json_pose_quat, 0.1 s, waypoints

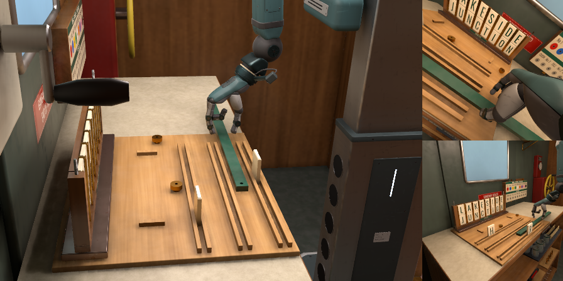R -48 440 47, -15 0 -99, 1 100 0, 25, tips 15 19 124, 15 75 126, 7 43 74. Base. Camera -1247 667 597, 89 -15 -43, -15 -99 3
{"arm": {"position": [-0.048, 0.440, 0.047], "rotation": [0.077, -0.005, -0.997, -0.001], "gripper": 0.025, "thumb": [0.015, 0.019, 0.124], "index": [0.015, 0.075, 0.126], "middle": [0.007, 0.043, 0.074]}, "base": [0.000, 0.000, 0.000]}

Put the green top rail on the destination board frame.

{"arm": {"position": [-0.056, 0.440, 0.043], "rotation": [0.083, -0.005, -0.997, -0.002], "thumb": [0.015, 0.019, 0.125], "middle": [0.007, 0.044, 0.074]}, "base": [0.001, 0.000, 0.000]}
